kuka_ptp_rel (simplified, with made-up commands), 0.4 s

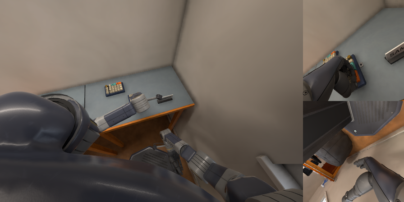R joints -29 20 -38 24 28 -109 8, 108 -149 656, -73 -62 27, -19 -19 -96, 96, tips 15 -12 123, 21 106 124, 4 106 125, -13 107 122, -28 104 102. L joints 76 28 -112 116 -11 -97 78, 393 207 829, 0 0 -100, -78 -63 0, 0, tips 17 -38 107, 20 -50 108, 7 -44 74, -10 -40 66, -21 -39 59. Torso joints 592. Base. Camera 96 24 1437, 49 18 -86, 34 -94 0

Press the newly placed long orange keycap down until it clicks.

R: PTP_REL {A1 -0.31, A2 0.41, A3 0.09, A4 -0.61, A5 0.23, A6 0.02, A7 -0.23}
L: PTP_REL {A1 1.59, A2 0.31, A3 -3.10, A4 -3.34, A5 -0.38, A6 3.72, A7 2.28}
L: SET_thumb({thumb_x -0.3, thumb_y -3.8, thumb_z 0.0})
